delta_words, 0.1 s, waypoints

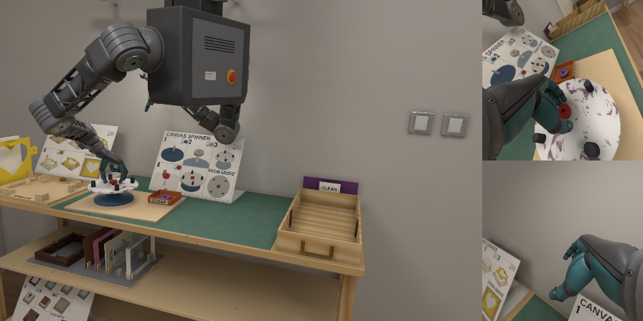R -428 144 1647, -46 85 25, 6 -25 97, 49, tips 15 3 125, 14 90 125, 6 44 74, -10 40 66. L -515 436 1379, -1 100 -1, -97 -1 -23, 43, tips 15 -18 124, 24 -76 125, 6 -76 125, -10 -40 66. Base. Camera 533, 1 23 97, 100 -5 0

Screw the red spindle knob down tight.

R right 0 tipnear 1 open 1t500500500i500501500m500500500r500501499 L right 1 up 2 away 1 tipaway 1 ccw 37 open 1t500500500i500500500m500499500r500499499 B500500500
